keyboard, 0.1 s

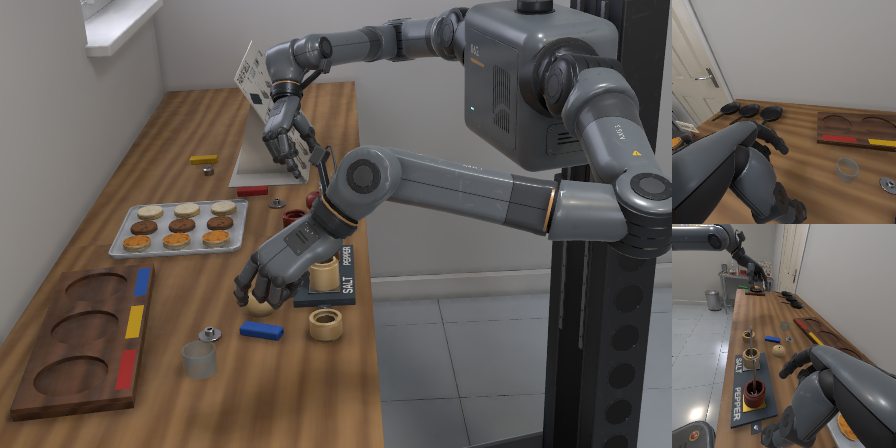R -95 582 1605, 38 91 -19, -56 6 -83, 45, tips 17 5 124, 27 87 125, 6 44 74, -13 40 66. L -119 565 1055, -25 89 38, 77 -5 63, 44, tips 17 -5 123, 27 -88 125, 6 -44 75, -13 -40 67. Base. Camera 1610, -2 41 91, 100 6 0

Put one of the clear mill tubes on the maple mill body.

R> a5 f6 w22 e3
